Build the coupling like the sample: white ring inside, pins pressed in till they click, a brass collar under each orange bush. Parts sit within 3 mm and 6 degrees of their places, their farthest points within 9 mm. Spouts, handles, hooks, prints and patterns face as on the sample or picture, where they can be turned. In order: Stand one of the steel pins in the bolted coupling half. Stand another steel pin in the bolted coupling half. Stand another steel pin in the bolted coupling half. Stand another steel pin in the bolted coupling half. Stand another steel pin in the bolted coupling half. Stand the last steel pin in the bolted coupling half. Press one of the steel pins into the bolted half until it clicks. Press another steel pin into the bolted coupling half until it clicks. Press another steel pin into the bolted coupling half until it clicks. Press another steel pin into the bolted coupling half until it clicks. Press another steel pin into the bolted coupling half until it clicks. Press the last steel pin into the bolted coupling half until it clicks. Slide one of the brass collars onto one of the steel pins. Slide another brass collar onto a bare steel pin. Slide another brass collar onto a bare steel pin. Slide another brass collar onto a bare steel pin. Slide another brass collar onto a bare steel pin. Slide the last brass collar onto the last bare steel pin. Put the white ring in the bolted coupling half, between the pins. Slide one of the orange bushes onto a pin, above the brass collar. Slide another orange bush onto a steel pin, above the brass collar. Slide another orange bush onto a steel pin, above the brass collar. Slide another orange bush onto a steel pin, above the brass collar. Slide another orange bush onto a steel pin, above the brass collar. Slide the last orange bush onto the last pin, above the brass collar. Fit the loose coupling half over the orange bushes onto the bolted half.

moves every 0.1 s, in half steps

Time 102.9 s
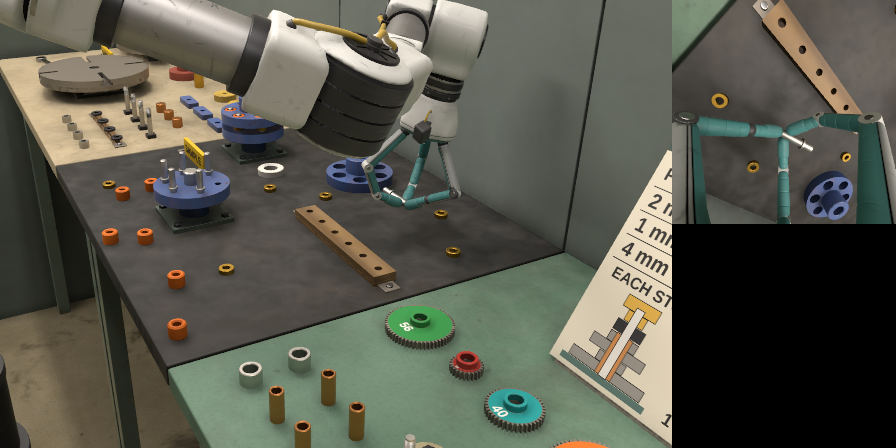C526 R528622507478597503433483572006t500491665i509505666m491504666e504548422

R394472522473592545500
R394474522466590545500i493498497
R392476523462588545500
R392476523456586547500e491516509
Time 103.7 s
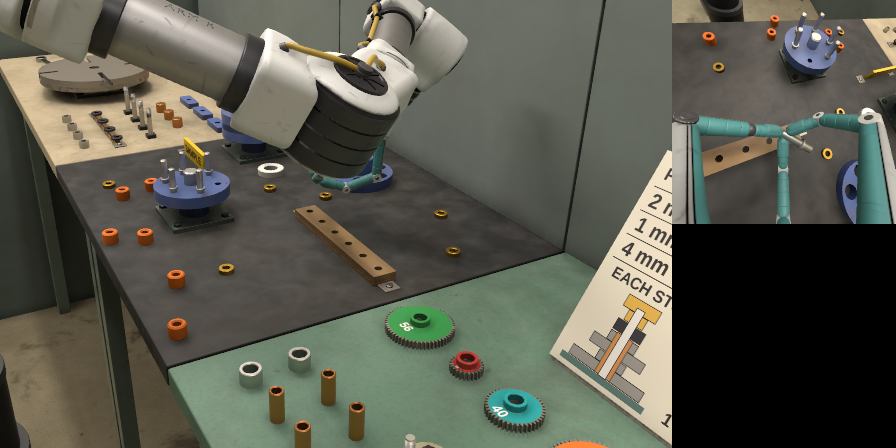C526 R490613515437577508531515594006t500491665i509505666m491504666e501554424

R392478523436570549500m507499497
R392478523432566549500
R392476523429562550500
R392478523425558550500e488518509
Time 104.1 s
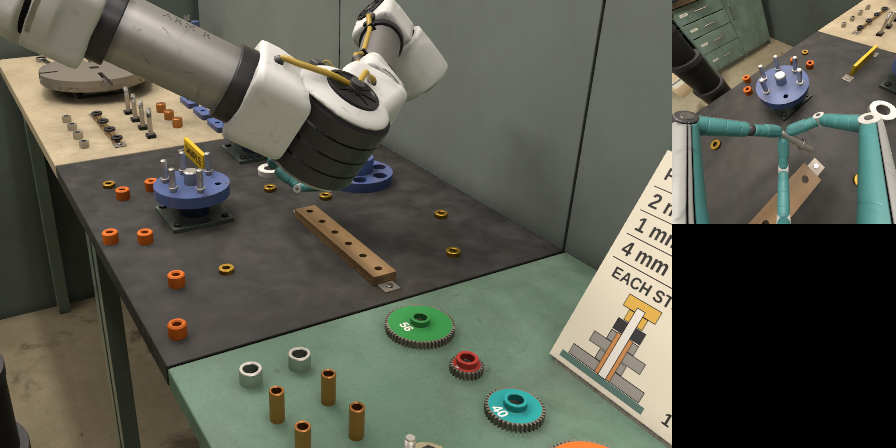C526 R473609519422561510552556565006t500491665i509505666m491504666e499558425

R392478523423554549500
R394480522423548549500
R397482521424542547500
R412492518435532540500
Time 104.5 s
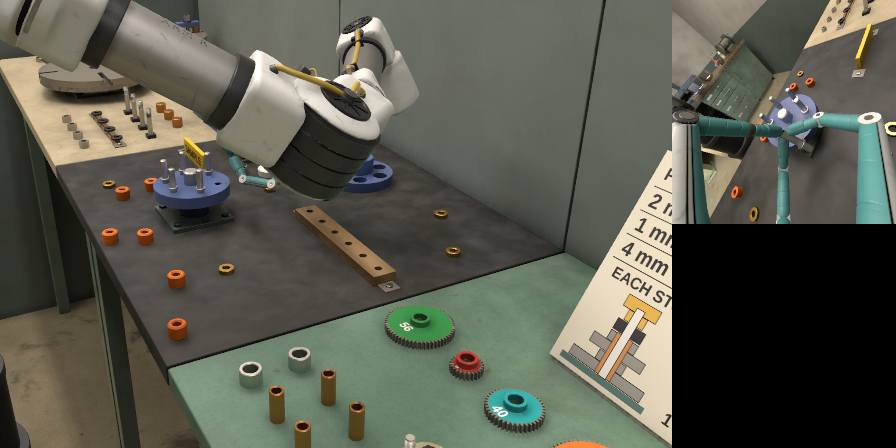C526 R455605523410543511544587521006t500491665i509505666m491504666e496561426

R433500514449522531500
R459504507469514519500
hold
hold
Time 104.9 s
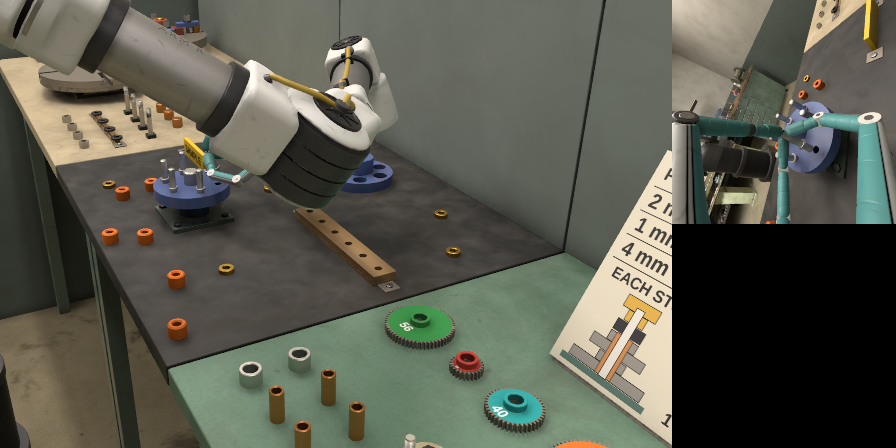C526 R447604525406533512532595496006t500491665i509505666m491504666e494564428

R496500500
hold
hold
hold
R497504501
